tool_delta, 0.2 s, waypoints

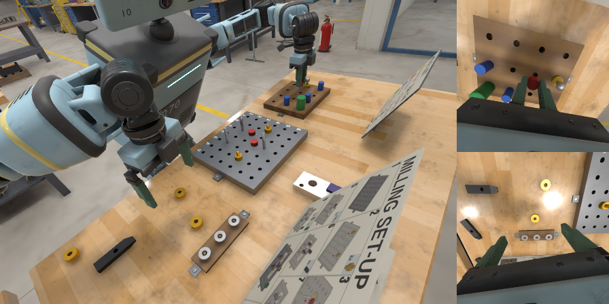R -171 336 319, 0 100 0, 50 0 87, 110. L 230 434 877, -1 100 0, 66 0 75, 23. Base. Camera 508, -10 65 75, 99 15 0

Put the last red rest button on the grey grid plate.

R500500500500500501500 L500466471499500500489 B500500500
